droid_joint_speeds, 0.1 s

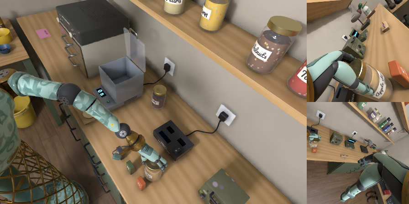R joints 161 -14 -75 55 59 -104 -41, 346 -258 525, 0 0 -100, 100 0 0, 81, tips 13 -10 103, 18 89 104, 3 90 105. L joints 101 -5 10 49 -145 1 133, 613 78 102, 25 -6 -97, -94 24 -26, 69, tips 13 5 105, 17 -78 107, 3 -75 105. Torso joints 779. Camera 592 -220 838, -3 64 -76, 99 14 8

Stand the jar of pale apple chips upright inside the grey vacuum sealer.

[0.02, 0.00, 0.00, 0.01, -0.01, -0.01, -0.01, 0.00, 0.000, 0.000, 0.000, 0.000, 0.000, 0.000, 0.000, 0.000, 0.000, 0.50, 0.04, -0.03, 0.54, 0.13, -0.08, 0.00, 0.33, 0.000, 0.000, 0.000, 0.000, 0.000, 0.000, 0.000, 0.000, 0.000, 0.000]
